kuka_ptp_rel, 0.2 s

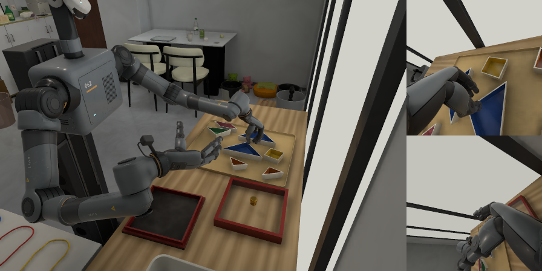R joints 8 35 11 101 -76 59 -125, 551 -195 373, 4 98 17, 92 3 -39, 96, tips 17 -13 122, 29 106 123, 6 107 125, -18 107 121. L joints 37 29 -30 75 18 -82 65, 681 265 70, -12 -11 -99, -79 -59 16, 18, tips 16 -29 124, 25 -64 124, 6 -64 125, -13 -40 67. Torso joints 669. Base. Camera 722 -797 766, -22 82 -54, 97 24 -2

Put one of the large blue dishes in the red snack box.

R: PTP_REL {A1 -0.03, A2 0.01, A3 0.02, A4 0.06, A5 0.00, A6 0.00, A7 0.02}
L: PTP_REL {A1 -0.14, A2 -0.10, A3 -0.71, A4 -0.34, A5 -1.04, A6 0.38, A7 0.37}
L: GRIP(18.1)
